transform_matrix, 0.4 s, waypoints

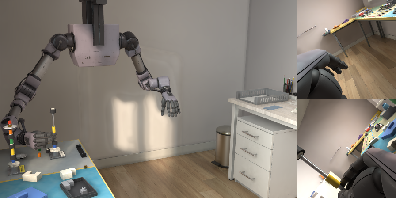R 511 -358 865, 21 98 3, 98 -21 7, 6, tips 15 36 125, 21 57 126, 5 56 125, -12 43 55, -28 40 51. L 403 307 861, 21 -17 -96, -97 4 -22, 96, tips 15 12 123, 26 -105 124, 5 -106 125, -16 -106 122, -40 -102 103. Base. Camera 2037 -574 1379, -88 41 -22, 42 91 0
right matrix: -0.073 0.976 0.207 0.511 -0.018 -0.209 0.978 -0.358 0.997 0.068 0.033 0.865; gripper: 0.006; thumb: 0.015 0.036 0.125; index: 0.021 0.057 0.126; middle: 0.005 0.056 0.125; ring: -0.012 0.043 0.055; little: -0.028 0.040 0.051
left matrix: -0.078 -0.975 0.210 0.403 -0.984 0.042 -0.173 0.307 0.160 -0.220 -0.962 0.861; gripper: 0.096; thumb: 0.015 0.012 0.123; index: 0.026 -0.105 0.124; middle: 0.005 -0.106 0.125; ring: -0.016 -0.106 0.122; little: -0.040 -0.102 0.103
base: 0.000 0.000 0.000

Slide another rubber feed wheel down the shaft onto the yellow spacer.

right matrix: -0.072 0.976 0.208 0.508 -0.018 -0.209 0.978 -0.367 0.997 0.067 0.033 0.866; gripper: 0.021; thumb: 0.015 0.027 0.124; index: 0.022 0.066 0.126; middle: 0.005 0.066 0.125; ring: -0.012 0.041 0.060; little: -0.028 0.039 0.055
left matrix: -0.078 -0.975 0.210 0.402 -0.984 0.042 -0.173 0.307 0.160 -0.220 -0.962 0.861
